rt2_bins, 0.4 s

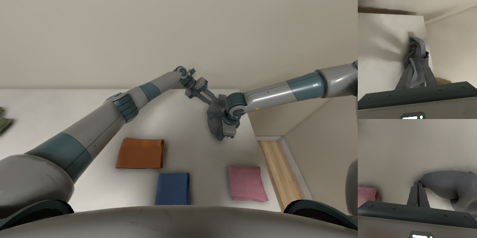R 462 -215 840, 0 -1 -100, 99 -13 0, 3. L 673 -202 877, -15 -77 -61, -12 -60 79, 35. Base. Head 0 55. Camera 128 -2 1489, 57 0 -82, 0 -100 0

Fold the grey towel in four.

0 128 128 128 128 128 128 255 132 127 128 128 128 128 186 128 128 128 128 128
